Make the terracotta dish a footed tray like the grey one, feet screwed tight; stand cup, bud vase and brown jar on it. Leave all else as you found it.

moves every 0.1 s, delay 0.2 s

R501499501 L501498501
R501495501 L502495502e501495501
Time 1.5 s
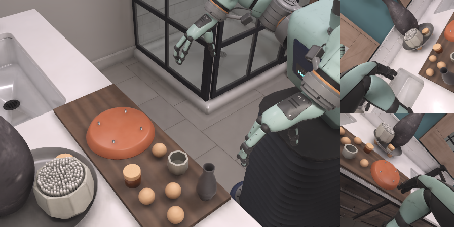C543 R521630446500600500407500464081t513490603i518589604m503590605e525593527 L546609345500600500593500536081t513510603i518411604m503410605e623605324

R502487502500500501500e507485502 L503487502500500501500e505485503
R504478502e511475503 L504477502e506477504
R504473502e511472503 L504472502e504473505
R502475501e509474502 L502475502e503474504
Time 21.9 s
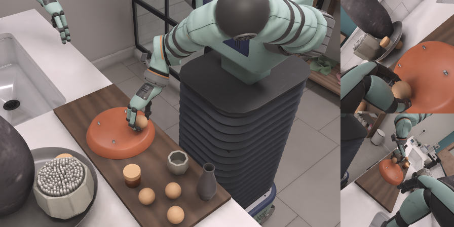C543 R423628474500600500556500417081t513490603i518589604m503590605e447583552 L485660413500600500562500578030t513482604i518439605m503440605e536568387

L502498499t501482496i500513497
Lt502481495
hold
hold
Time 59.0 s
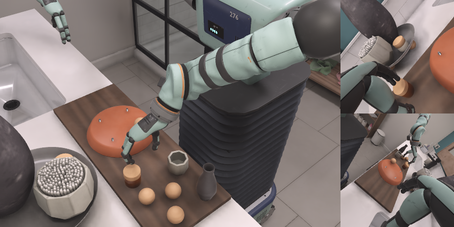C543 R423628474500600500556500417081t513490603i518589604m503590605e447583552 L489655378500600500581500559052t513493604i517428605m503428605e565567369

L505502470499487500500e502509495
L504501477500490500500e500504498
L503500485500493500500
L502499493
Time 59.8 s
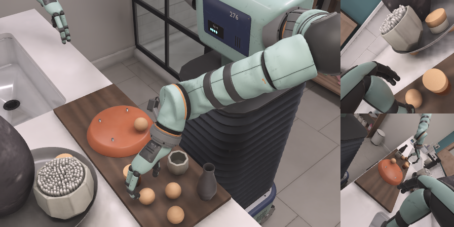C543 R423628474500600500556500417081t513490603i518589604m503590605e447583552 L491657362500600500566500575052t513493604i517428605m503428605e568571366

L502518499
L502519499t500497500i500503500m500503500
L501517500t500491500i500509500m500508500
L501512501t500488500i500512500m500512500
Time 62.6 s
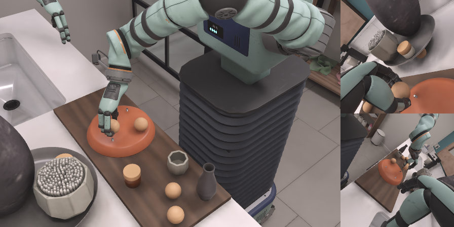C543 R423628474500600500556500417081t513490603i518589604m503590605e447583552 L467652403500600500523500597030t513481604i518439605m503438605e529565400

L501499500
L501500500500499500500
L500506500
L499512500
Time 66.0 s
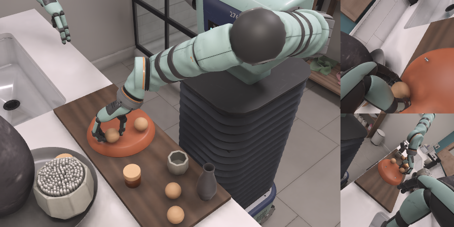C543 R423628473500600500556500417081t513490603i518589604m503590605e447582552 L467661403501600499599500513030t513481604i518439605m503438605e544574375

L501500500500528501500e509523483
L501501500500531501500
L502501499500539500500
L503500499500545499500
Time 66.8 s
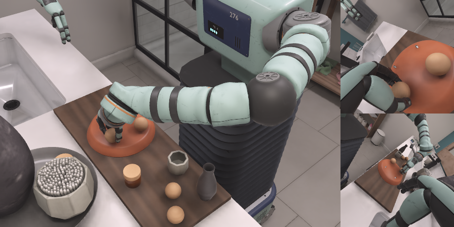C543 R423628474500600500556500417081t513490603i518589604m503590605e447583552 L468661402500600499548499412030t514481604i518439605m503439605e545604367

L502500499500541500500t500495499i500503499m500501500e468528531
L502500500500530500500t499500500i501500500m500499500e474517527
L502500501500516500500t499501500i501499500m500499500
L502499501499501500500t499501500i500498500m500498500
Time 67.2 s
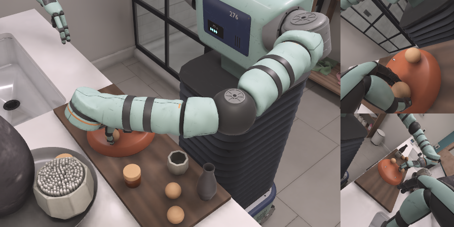C543 R423628474500600500556500417081t513490603i518589604m503590605e447583552 L468661402500600501479500402032t514483604i517439605m503438605e532617378

L502499501499480500500t499501500i500497500m500497500
L501499501500461500500t499506500i500494500m500493500
L502498501500452500500t499509500i500494500
L502498500500448501500i500495500
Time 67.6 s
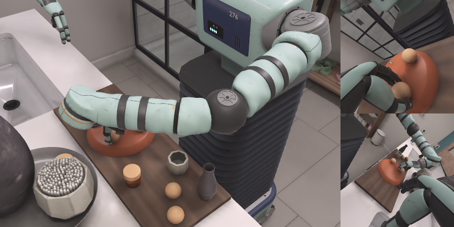C543 R423628474500600500556500417081t513490603i518589604m503590605e448582552 L468662403500600499496499400037t513485604i518436605m503436605e538618373

L501499500500447501500t500503500m500498500
L500498501501446501500
L500498501501447501500t500499500
L501498500501448501500
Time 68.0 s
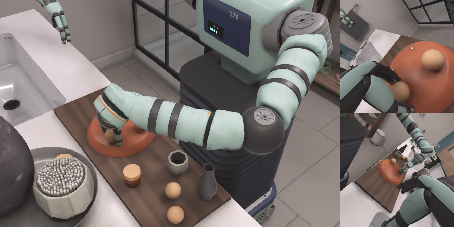C543 R423628474500600500556500417081t513490603i518589604m503590605e448583552 L467662403501600499569498427050t513493604i518430605m503430605e553616364

L501498500501447501500
L500498500500447501500
L499498500500446501500
L499498500500446500500
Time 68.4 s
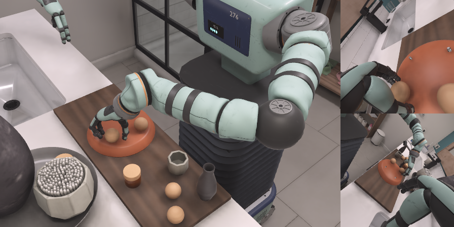C543 R423628474500600500556500417081t513490603i518589604m503590605e447583552 L467662403500600500600500509049t513492604i518430605m503430605e552609363

L500498499500446500500
L501498499499447500500t500497500i500502500m500502500
L501498499499450500500t500492500i500505500
L502498499499457499500t500498500i500502500
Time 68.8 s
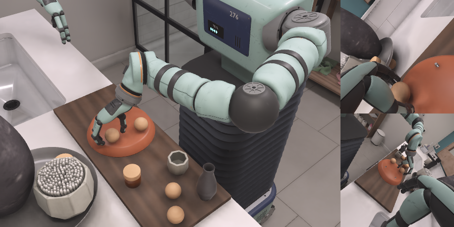C543 R423628474500600500556500417081t513490603i518589604m503590605e447583552 L467662403500600501569499573049t513492604i518430605m503430605e538603373

L502497500499475499500t500492499i500505500m500503500
Lt500502500i500499500m500501500
hold
L502499499500500500500m500499500
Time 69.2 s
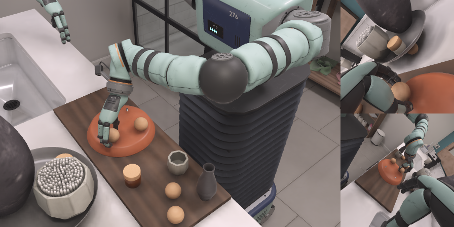C543 R423628474500600500556500417081t513490603i518589604m503590605e447582552 L467661403500600500525500597039t513485604i518435605m503433605e530598380

Lt500496500i500504500m500503500
L501498500m500505500
Lt500495500i500505500
Lt500501500i500504500m500505500
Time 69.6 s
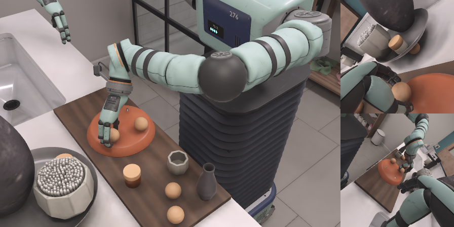C543 R423628474500600500556500417081t513490603i518589604m503590605e447582552 L467661402500600500525500597038t513486605i518436605m503435605e530598381

Lt500501500i500504500m500505500
L502499499t500494499m500501500
L502499500500502500500t501483497i500508498m500503499
L502499500500513500500t502475494i499513497m500506498
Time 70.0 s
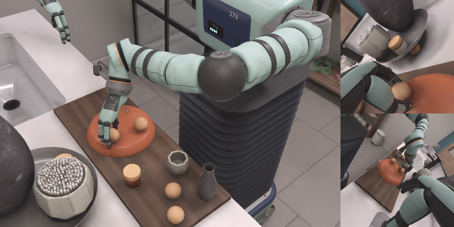C543 R423628474500600500556500417081t513490603i518589604m503590605e447582552 L467661402500600500525500597034t513486605i518440605m503440605e530598380

L502499500500526500500t502475493i499514496m500507497
L502499500500538500500t501475492i499515495m501508497
L502499500501547500500t501473491i500518495m501509497
L502499500501551500500t502470490i500519494
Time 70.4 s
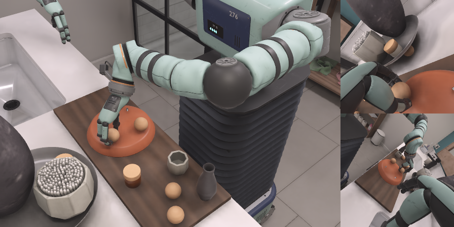C543 R423628474500600500556500417081t513490603i518589604m503590605e447582552 L467661403500600500551500586030t514482604i517440605m503440605e537603374

L503499500500551500500
L503499500500552501500t501472490i499518494
L502499500501552501500t501475492i499515496m500508498
L502499500501552500500t501478493i499514496m500507498
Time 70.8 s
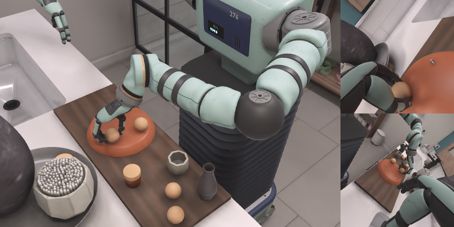C543 R423628473500600500556500417081t513490603i518589604m503590605e447583552 L467661403501600500596499527029t513482604i519440605m504440605e551611364

L502499500500551500500t501480494i499513496
L502499499500551500500t501481495i499512497
L502499499501551500500t501482495m501506498
L502499500501551500500
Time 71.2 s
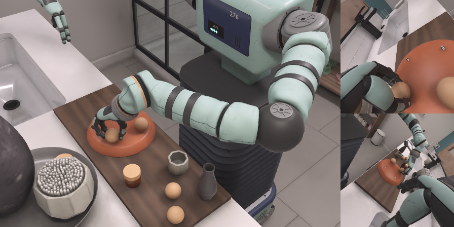C543 R423628474500600500556500417081t513490603i518589604m503590605e447583552 L468661403501600499587499451030t513482604i519440605m503439605e554614363

L502499500501552500500
L502499500500552500500t501479494i499514496m500507498
L502499500500550500500t501484496i499511497m500506498
L502498500500541500500t500495500i500503500m500502500
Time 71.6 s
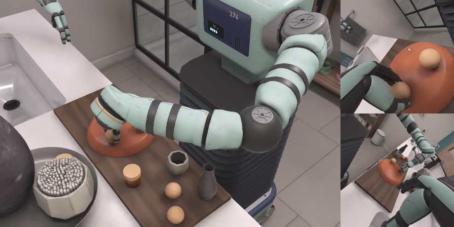C543 R423628473500600500556500417081t513490603i518589604m503590605e447582552 L468661402500600500517500402030t513482604i519440605m504439605e541619371

L501498500499529500500t500501500i500499500m500499500
L501498500499515500500t500501500i500498500m500498500
L502499501499501500500t500501500i500498500m500498500
L501499501499479500500t499502500i500498500m500497500e513511489
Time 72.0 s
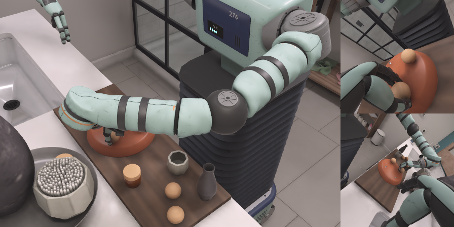C543 R423628474500600500556500417081t513490603i518589604m503590605e448582552 L468661402499600500473500404033t513484605i519439605m503438605e531617380

L501498501500460499500t499506499i500494500m500494500
L502498500500451500500t499508499i500493500m500494500
L502498500500448501500t500505500i499494500m500495500
L501498500501447501500
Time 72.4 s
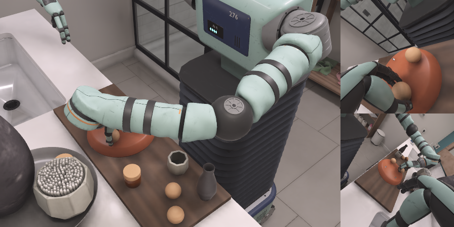C543 R423628474500600500556500417081t513490603i518589604m503590605e448583552 L467661403501600499513499401042t513488604i519434605m503434605e542621371

L500498501501446501500
L500499501501446501500
L501499500501447501500
L501498500501447500500
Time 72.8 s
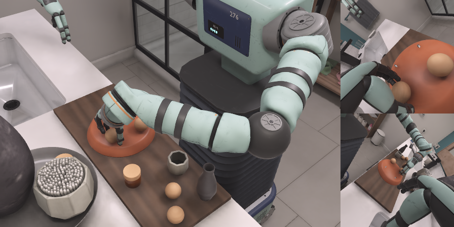C543 R423628474500600500556500417081t513490603i518589604m503590605e447583552 L467661403500600499587499450049t513492604i518430605m503430605e554617363

L500498500500446500500
L500498500500446501500
L500498500500446501500
L500498499499446500500
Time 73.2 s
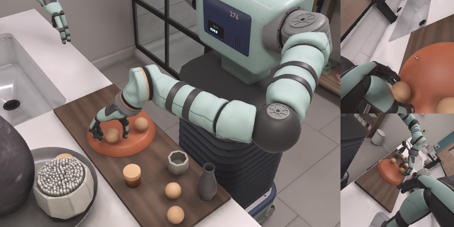C543 R423628474500600500556500417081t513490603i518589604m503590605e447583552 L467662403500600501596500529049t513492604i518430605m503430605e550612365

L500498499499446500500t500497500i500502500m500502500
L501497499499449500500t500492500i500505500
L501497499499457499500t500497500i500502500
L501497499499475499500t500492499i500505500m500503500
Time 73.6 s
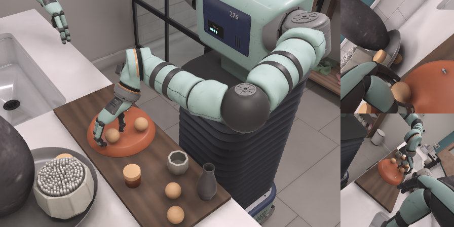C543 R423628474500600500556500417081t513490603i518589604m503590605e447583552 L467662403499600501554500584047t513491604i518431605m503431605e535605375

L502498500t500502500i500499500m500501500
L503498500500498500500
hold
L501499500
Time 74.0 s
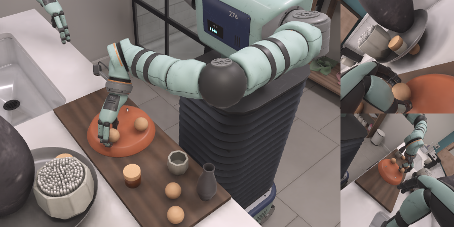C543 R423628474500600500556500417081t513490603i518589604m503590605e447583552 L467661402500600500525500597042t513487604i518433605m503433605e530601380

Lt500497500i500503500m500503500
Lt500495500i500505500m500505500
hold
Lt500496500i500505500m500504500
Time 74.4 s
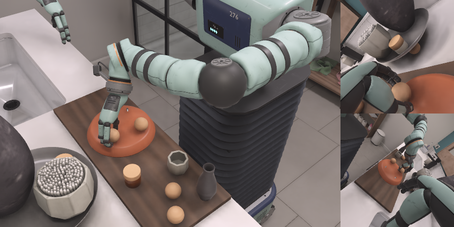C543 R423628474500600500556500417081t513490603i518589604m503590605e447583552 L467661402500600500524500597039t513487604i518435605m503435605e530601380

Lt500501500i500505500m500504500
Lt500501500i500502500m500502500
Lt501486497i500507498m500503499
Lt502472492i500514496m500506498
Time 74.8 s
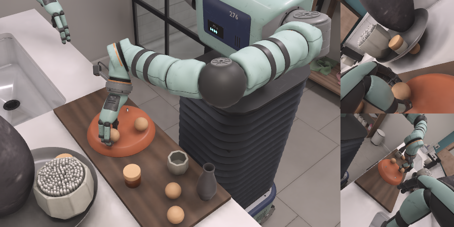C543 R423628474500600500556500417081t513490603i518589604m503590605e447583552 L467661402500600500524500597031t513484604i518440605m503439605e530601380

Lt503465487i499520494m500510497
hold
L501499499t503467487i499522493m501512496
Lt502468488
L502499500500503500500t502470490i500520494m501511497
L501499500500514500500t502474491i499517495m501509497
L501499500500526500500t501478493i499514496m500507498
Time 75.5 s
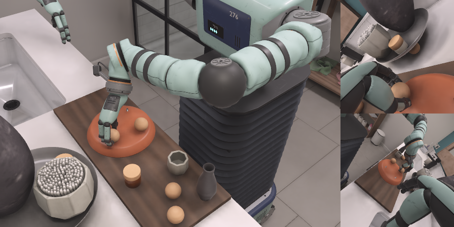C543 R423628474500600500556500417081t513490603i518589604m503590605e447583552 L467661402500600500526500597029t513482604i518441605m503440605e530601380

L502499500501538500500t501482495i499511497m500506498
L502500501501547500500t501485497i499509498m500505499
L502500501500551500500m501506499
L502499500500552500500t501482496i499511498
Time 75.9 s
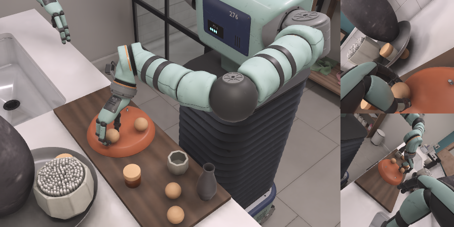C543 R423628474500600500556500417081t513490603i518589604m503590605e447583552 L467661403500600500565499576030t513482604i518440605m503439605e541610370

L502500500500552500500t501479495i500513497m501507498
L503500501500551501500t501478494m500508498
L502500500501551500500
L502500500501552500500t502479494
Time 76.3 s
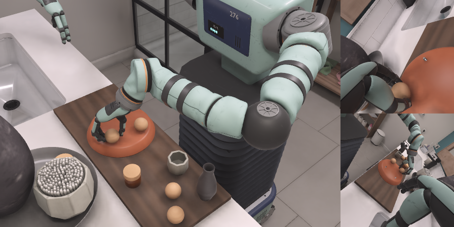C543 R423628474500600500556500417081t513490603i518589604m503590605e447583552 L467661403501600499600499507030t513482605i518440605m503439605e553615363

L502500500501551500500m501507498
L501500500501551500500
L501500500501552500500t501480495i499512497
L502500500501552500500
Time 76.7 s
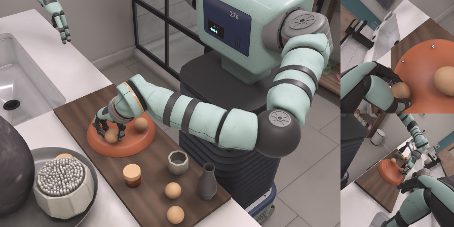C543 R423628474500600500556500417081t513490603i518589604m503590605e447583552 L467661403500600499569499428030t514482604i518441605m503440605e552619365

L502500500500552500500
L501499500500550500500t500486497i499508498m500505499
L501499501500541500500t500496500i500502500m500501500
L501499501499530500500t500501500i500499500m500499500
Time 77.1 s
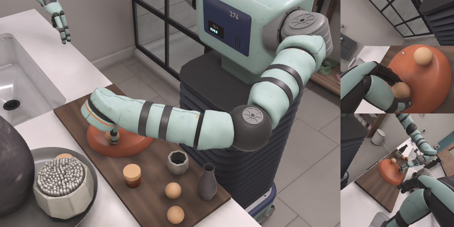C543 R423628474500600500556500417081t513490603i518589604m503590605e447583552 L468661402499600500508500400030t514483605i518441605m504440605e537620375

L501499501499516500500i500499500m500498500
L501499501500501499500t499501500i500498500m500498500
L502499501500479499500t499501500i500497500m500497500
L502499501499461500500t499505500i500494500m500494500
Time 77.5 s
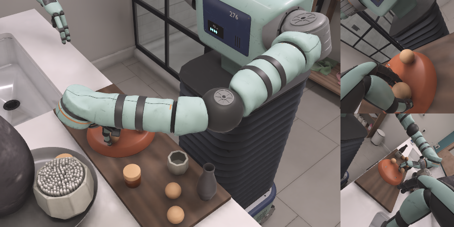C543 R423628474500600500556500417081t513490603i518589604m503590605e447583552 L467662403500600500474500403035t515486605i518439605m503438605e531618380

L502498500500451501500t498508499i500492500m500493500
L502498500501447501500t499506499
L501498501501446501500t499502500m500497500e533495477
L500498501500446500500
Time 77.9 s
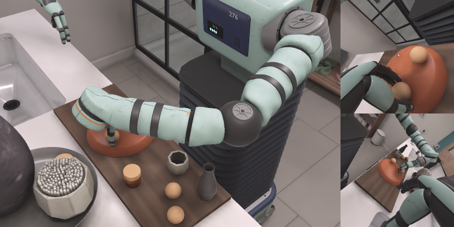C543 R423628473500600500556500417081t513490603i518589604m503590605e448583553 L467662403500600499542499409048t513492604i518431605m503431605e546621368

L500498501501446501500
L500497501501447501500
L501498500501447501500
L500498500500446501500
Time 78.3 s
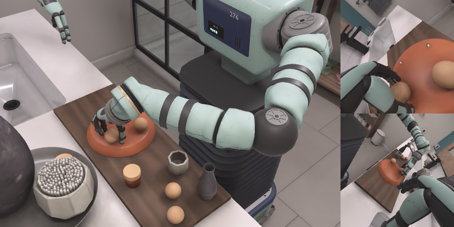C543 R423628474500600500556500417081t513490603i518589604m503590605e447583552 L467662403501600499591499459049t513492605i518430605m503430605e555613362

L500498500500446500500
L500498499500446500500
L500498499499446500500
L500498499499447500500t500497500i500502500m500502500
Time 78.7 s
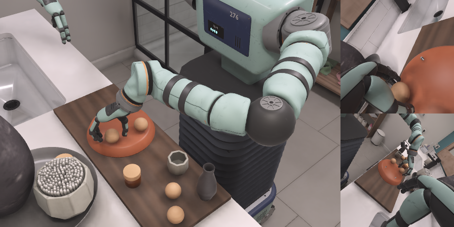C543 R423628473500600500556500417081t513490603i518589604m503590605e447583552 L467662403501600501592499539049t513492605i518430605m503430605e546608367

L501498499499450500500t500492500i499505500
L502497499499456500500t500498500i500502500
L502497500499474500500t500492499i500506500m500504500
Lt500502500i500499500m500501500
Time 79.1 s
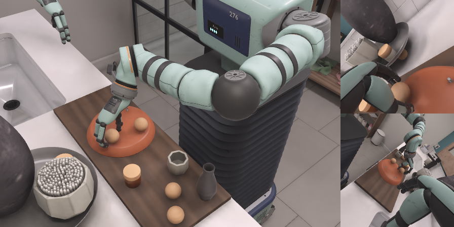C543 R423628474500600500556500417081t513490603i518589604m503590605e447583552 L467662402499600501539500592043t513488605i518433605m503432605e531600378

hold
Lt500504500
Lm500499500
Lt500499500i500501500m500501500
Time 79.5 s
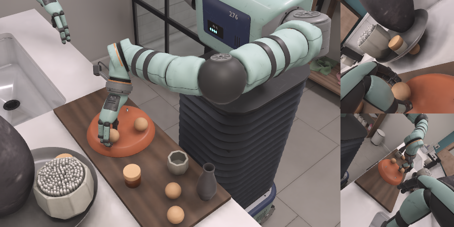C543 R423628473500600500556500417081t513490603i518589604m503590605e447583552 L467661402499600500525500597042t513488605i518433605m503433605e530599380

L501499500t500495500i500505500m500505500
hold
Lt500495500i500505500m500505500
Lt500496500i500505500m500505500
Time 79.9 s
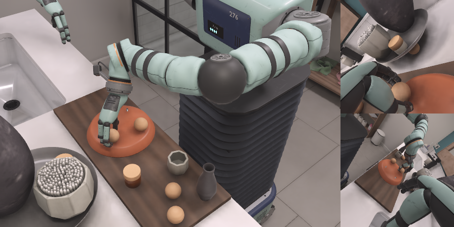C543 R423628474500600500556500417081t513490603i518589604m503590605e447583552 L466661402499600500525500597038t513486605i518435605m503436605e530599380

Lt500493499i500504499m500502499
Lt501482495i500511497m500505498
Lt502472491i499517495m500508497
Lt502470489i499518494m500509497
Lt502469489i499521494m501512497
Li500521493
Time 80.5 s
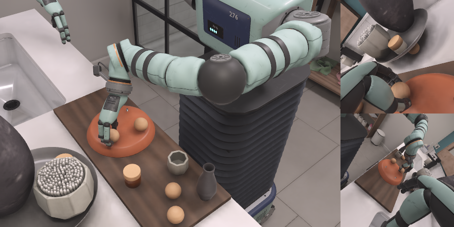C543 R423628474500600500556500417081t513490603i518589604m503590605e447583552 L466662402499600500525500597030t513482604i517440605m503439605e530599380

hold
Lt502471490i499519495m500511497
L501499500500507500500t502475492i498516496m500509497
L501499500500519500500t502478494i498514497m500508498
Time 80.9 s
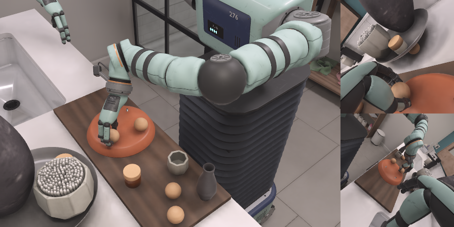C543 R423628474500600500556500417081t513490603i518589604m503590605e447583552 L466662402499600500526500596029t513482604i518441605m504440605e530599380

L502499501500532500500t501481495i499512497m500507498
L502499501501544500500t501484496i500510497m500506498
L502499501501550500500t501486497i500509498
L503499500500551500500m501505499
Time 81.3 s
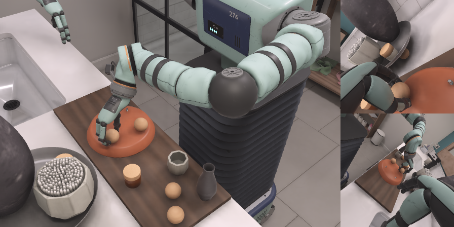C543 R423628474500600500556500417081t513490603i518589604m503590605e447583552 L466661403500600500566500575030t513482604i517440605m503439605e539606372

L503499501500551500500t501483496i500511498m501506499
L502499501500551500500t500479494i499513496m501507498
L502500500501552500500t501478494i499514496m500508498
L502500500501552500500
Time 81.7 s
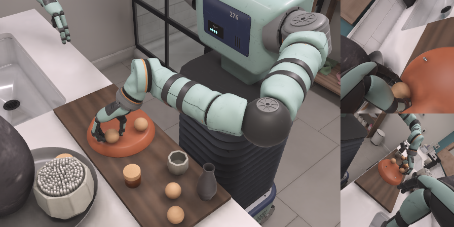C543 R423628474500600500556500417081t513490603i518589604m503590605e447583552 L467662403501600499600499497030t513482604i518440605m504439605e552612364

L502499500501551500500
L502499499501550500500t501477493i500514496
L502499499501551500500
L502499500501552500500
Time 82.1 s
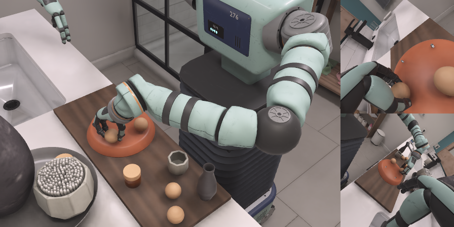C543 R423628474500600500556500417081t513490603i518589604m503590605e447583552 L467662403500600499569499428030t514482604i518440605m503440605e553617364

L502499500501552500500
L502499500500551499500t500479495i499513497
L502499501499545499500t500490498i499506499m500504499
L502499501500536500500t501500500i501500500m500501500
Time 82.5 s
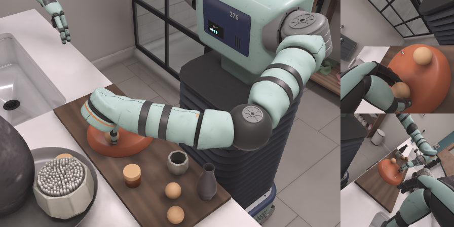C543 R423628473500600500556500417081t513490603i518589604m503590605e447583552 L468662402500600500508500400030t513482604i518440605m503440605e539619373

L502499501500523500500t500501500i500499500m500499500
L501499501t500501500i500498500m500498500
L501498501499490499500t499501500i500497500m500497500
L502498501499469499500t499502500i500496500m500496500
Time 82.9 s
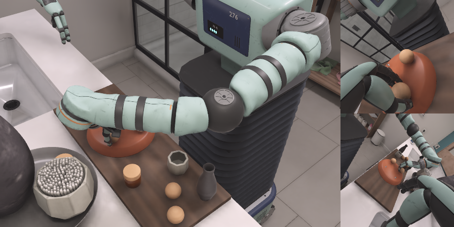C543 R423628474500600500556500417081t513490603i518589604m503590605e447583552 L468662402499600500472500404034t514485605i518439605m503439605e531617380

L502498501500455500500t499507499i500492500m500492500
L502498500500449501500
L501498500500446501500t499504500e536497474
L501498501501446501500
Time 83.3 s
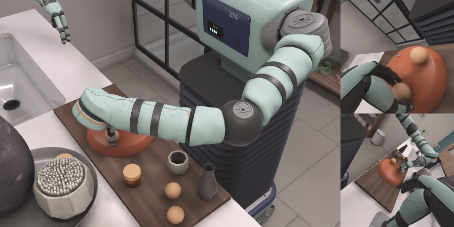C543 R423628473500600500556500417081t513490603i518589604m503590605e448583553 L467662403500600499532499405047t513491604i518432605m503432605e544620369

L501499501501446501500
L500498500501446501500t500499500
L500498501501447501500
L501498501501447500500
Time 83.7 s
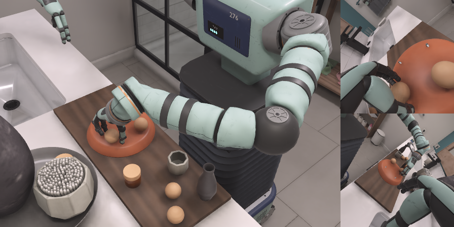C543 R423628474500600500556500417081t513490603i518589604m503590605e447583552 L467662403500600499591499459049t513492605i518430605m503430605e554612362

L500498500500446501500
L499498499500446501500
L500498499500446500500
L500498499499446500500t500499500i500501500m501501500
